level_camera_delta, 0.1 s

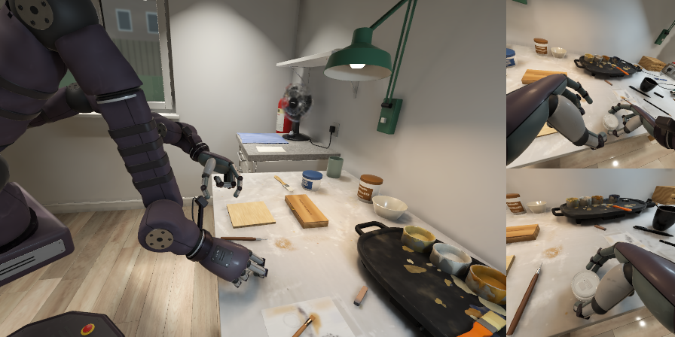R -11 437 464, 20 82 54, 94 0 -34, 69, tips 15 0 140, 24 84 141, 6 84 141, -9 32 70, -22 32 63. L -75 300 585, 17 64 -75, -97 0 -22, 41, tips 15 -2 140, 15 -81 141, 7 -35 80, -9 -32 70, -22 -32 62. Camera 458, 2 35 94, 100 -4 0

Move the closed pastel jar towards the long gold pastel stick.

R500500500500500500491t500504500i500495500m500495500r500500500l500500499 L500500500500500500501t500500500i500500500m500500499r500500499l500500499
